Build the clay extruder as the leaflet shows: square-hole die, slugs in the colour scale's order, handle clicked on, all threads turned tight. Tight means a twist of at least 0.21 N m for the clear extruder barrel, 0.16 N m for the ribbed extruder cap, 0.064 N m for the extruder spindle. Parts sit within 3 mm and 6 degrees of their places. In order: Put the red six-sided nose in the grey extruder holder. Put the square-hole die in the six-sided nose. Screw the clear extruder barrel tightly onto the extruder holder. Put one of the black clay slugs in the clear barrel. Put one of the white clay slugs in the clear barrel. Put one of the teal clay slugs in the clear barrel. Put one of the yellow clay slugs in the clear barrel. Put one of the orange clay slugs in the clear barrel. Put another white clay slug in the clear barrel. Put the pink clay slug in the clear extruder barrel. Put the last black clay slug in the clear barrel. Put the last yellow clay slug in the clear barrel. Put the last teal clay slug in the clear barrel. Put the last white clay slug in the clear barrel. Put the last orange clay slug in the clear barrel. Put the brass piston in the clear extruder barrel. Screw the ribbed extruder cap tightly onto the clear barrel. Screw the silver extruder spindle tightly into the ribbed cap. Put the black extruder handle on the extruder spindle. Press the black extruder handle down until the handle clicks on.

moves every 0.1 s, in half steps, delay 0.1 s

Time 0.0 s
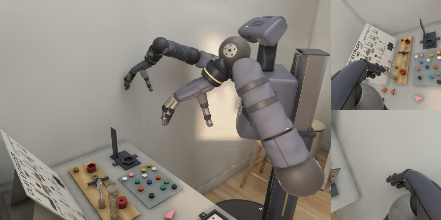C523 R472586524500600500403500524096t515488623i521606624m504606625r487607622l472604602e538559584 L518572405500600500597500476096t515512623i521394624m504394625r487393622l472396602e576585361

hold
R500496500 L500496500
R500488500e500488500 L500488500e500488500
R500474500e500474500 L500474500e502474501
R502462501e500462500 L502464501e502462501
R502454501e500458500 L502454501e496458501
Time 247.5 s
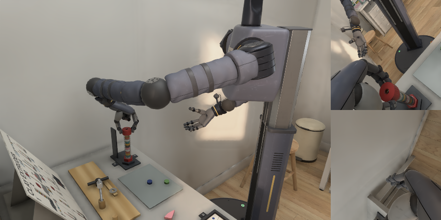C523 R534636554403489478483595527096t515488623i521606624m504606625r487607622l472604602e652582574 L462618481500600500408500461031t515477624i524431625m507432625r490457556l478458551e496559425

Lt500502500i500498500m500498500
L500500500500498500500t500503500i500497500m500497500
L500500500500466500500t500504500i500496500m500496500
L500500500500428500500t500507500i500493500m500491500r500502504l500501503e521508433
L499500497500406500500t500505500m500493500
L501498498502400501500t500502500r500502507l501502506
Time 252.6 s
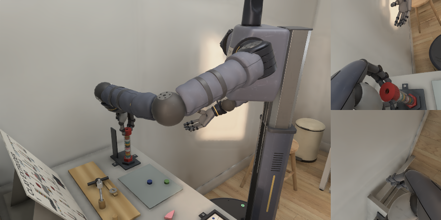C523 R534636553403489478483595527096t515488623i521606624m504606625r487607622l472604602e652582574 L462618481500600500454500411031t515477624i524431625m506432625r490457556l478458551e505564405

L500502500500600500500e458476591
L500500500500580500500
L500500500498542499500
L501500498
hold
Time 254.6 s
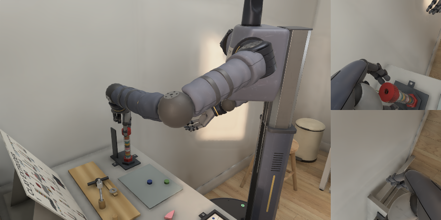C523 R534636553403489478483595527096t515488623i521606624m504606625r487607622l472604602e652582574 L462618481500600499513499401049t515485624i524422625m507421626r490459562l479461558e509561396

L500498500500422500500r500500502e522520482
L501498503502420501500r500500502e529560494
L500500500500414500500e525568508
L496500498500408500500r500500502
L496500498500404500500r500501501
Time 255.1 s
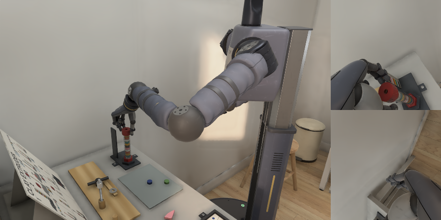C523 R534636553403489478483595527096t515488623i521606624m504606625r487607622l472604602e652582574 L462618481500600500577499437048t515485624i524422625m507421626r490459565l478461559e516569392

L498500499500402500500
L498500499499402502500
L500500500497408501500e468524571
L500502500498442499500
L500500500498478499500
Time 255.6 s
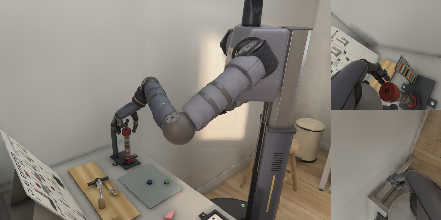C523 R534636553403489478483595527096t515488623i521606624m504606625r487607622l472604602e652582574 L462618481500600501599500516048t515485624i524422625m507421626r490460566l478461559e512579406

hold
hold
hold
L499500502
Lt500495500i500505500m500505500
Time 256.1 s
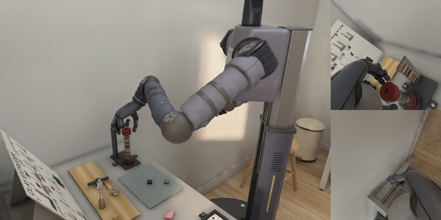C523 R534636553403489478483595527096t515488623i521606624m504606625r487607622l472604602e652582574 L462618481500600500598500520048t515485624i524422625m507421626r490460566l478461559e511579408

hold
Li500505500m500505500
Lt500496500i500505500m500506500
Lt500496500i500505500m500505500
Lt500496500i500505500m500506500
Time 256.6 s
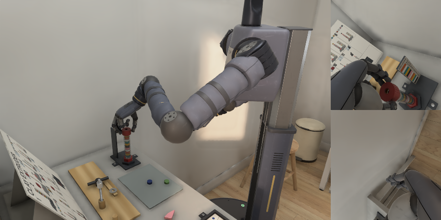C523 R534636553403489478483595527096t515488623i521606624m504606625r487607622l472604602e652582574 L462618481500600500598500520035t515479624i524429625m506429626r490460566l478461559e511579409

Lt500501500i499500500m500506500
Lt501496499i499501499m500502499
Lt501490498i499504499m500503498r500499498l501500499
Lt501485497i500506499m500504498r500500497l501500497
L500500500500524500500t501490498i500504499m500504498
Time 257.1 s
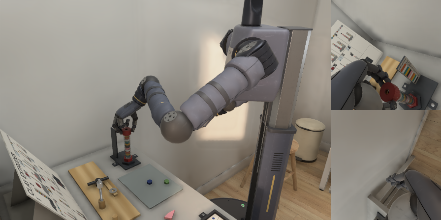C523 R534636553403489478483595527096t515488623i521606624m504606625r487607622l472604602e652582574 L462618481500600500598500520032t515478624i523430625m507431625r490460565l479461559e511579409

L500500500500568500500t501490498i500505499m499505498r500500497
L500502500500598500500t500490498i499506499r500500497l500500498e523456425
L503500499500608500500t500489498m500505499l500500498
L503500499500604500500t499487498i499507499m500506499r500500497l500499498
L500502500501594498500t499486497m500506498l500499498e500450467
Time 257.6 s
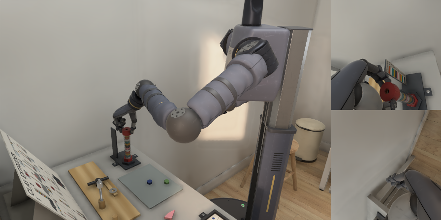C523 R534636553403489478483595527096t515488623i521606624m504606625r487607622l472604602e652582574 L462618481500600499587499450031t516477624i523430625m506432625r490460561l479460555e514572396

L500502500501584498500i500508498r500499497l500499498
L500502500503582499500l500499498
L500500500503582499500r500499498l500499498
L500500500500582500500
L500500500500588500500
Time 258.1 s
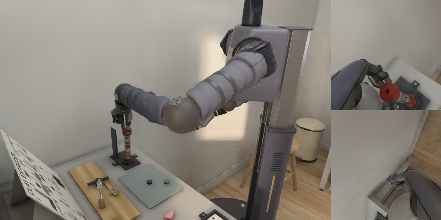C523 R534636553403489478483595527096t515488623i521606624m504606625r487607622l472604602e652582574 L462618481500600499527499404031t515477624i524431625m506432625r490459557l478459552e513563393

L501502503500594500500r499499499
L501502503502600501500
L500500500500606500500
L501500498500610500500r500498499e453484593
L502502501500608500500e453470597
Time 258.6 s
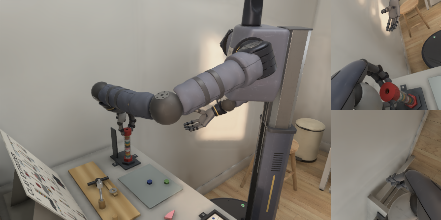C523 R534636553403489478483595527096t515488623i521606624m504606625r487607622l472604602e652582574 L462618481500600500440500420031t515477624i524431625m506432625r490458556l478458551e503565409

L500500500500574500500
L500500500498530499500
hold
hold
hold
